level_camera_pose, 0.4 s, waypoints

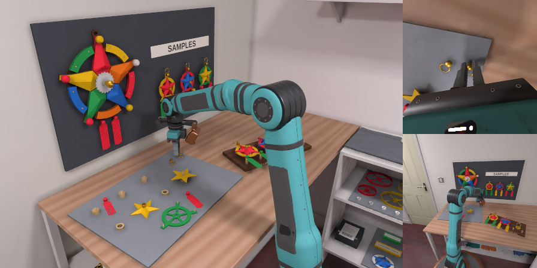R -115 677 1204, 0 100 0, 21 0 98, 13. Camera 708, 0 44 90, 100 1 0
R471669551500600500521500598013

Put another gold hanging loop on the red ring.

R480654553500600500510500599000
